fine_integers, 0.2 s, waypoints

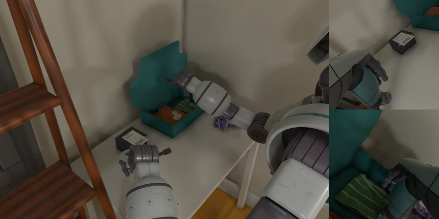R 798 -322 97, 2 -8 -100, 15 -99 9, 55, tips 22 21 153, 30 96 155, 6 96 154. L 605 311 143, 5 -2 -100, -98 19 -5, 29, tips 21 -33 153, 30 -83 154, 6 -83 154. Base. Camera 7 776 999, 55 -60 -58, -74 -67 -1
79759,-32227,9667,30477,2300,182,5472,2164,2061,15319,2986,9560,15454,589,9586,15432,60479,31052,14345,-19870,24024,-674,2917,2109,-3344,15295,3020,-8325,15429,578,-8278,15443,0,0,0

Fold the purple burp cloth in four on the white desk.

77898,-28473,12536,29643,5796,462,4872,2157,2346,15315,2984,9313,15455,590,9271,15432,60518,31061,14384,-19928,24102,-602,2863,2131,-3386,15302,3011,-8152,15423,583,-8201,15437,78,-54,-1
